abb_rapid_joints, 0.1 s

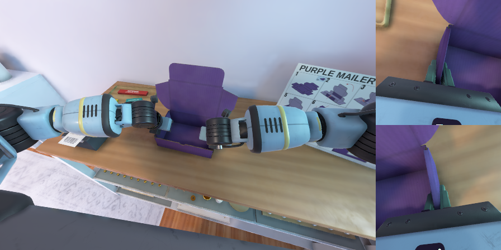R joints 119 20 -107 107 -127 79 -76, 537 -60 24, 52 -7 -85, -14 -99 0, 9. L joints 109 43 -93 112 49 -70 71, 569 166 32, 52 -7 -85, -12 -99 1, 12. Torso joints 372. Base. Head 8 48. Camera 204 11 471, 66 9 -74, 13 -99 0
T_ROB_R: MoveAbsJ [119.3,19.8,-107.4,107.4,-127.5,79.1,-75.8], vmax, fine, tool0;
T_ROB_R: g_MoveTo 8.7;
T_ROB_L: MoveAbsJ [108.8,42.9,-93.3,111.9,49.0,-69.8,70.6], vmax, fine, tool0;
T_ROB_L: g_MoveTo 12.3;
Set_torso [371.5];
Set_base [0.0,0.0,0.0];
Set_head [7.6,48.1];

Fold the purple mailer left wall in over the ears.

T_ROB_R: MoveAbsJ [118.7,19.6,-108.2,107.2,-128.7,78.8,-75.2], vmax, fine, tool0;
T_ROB_R: g_MoveTo 0.0;
T_ROB_L: MoveAbsJ [108.8,42.4,-93.2,111.8,48.8,-70.4,71.2], vmax, fine, tool0;
T_ROB_L: g_MoveTo 6.5;
Set_base [0.0,-0.1,0.0];
